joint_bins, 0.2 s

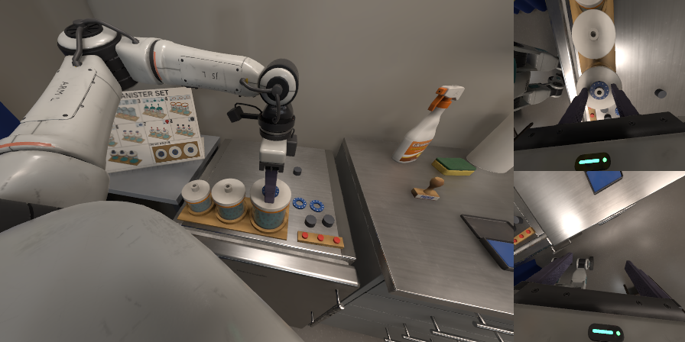R joints -22 132 35 107 -51 84 -138, 400 -300 245, 0 0 -100, -11 -99 0, 128. L joints 121 52 -113 118 -73 84 2, 392 223 139, 0 0 -100, 85 52 0, 57. Torso joints 353. Base. Head 40 42. Camera 134 54 479, 57 48 -67, 64 -76 0

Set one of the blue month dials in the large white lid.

128 128 128 128 128 128 128 255 129 128 128 128 129 129 128 113 128 128 128 128 128 128
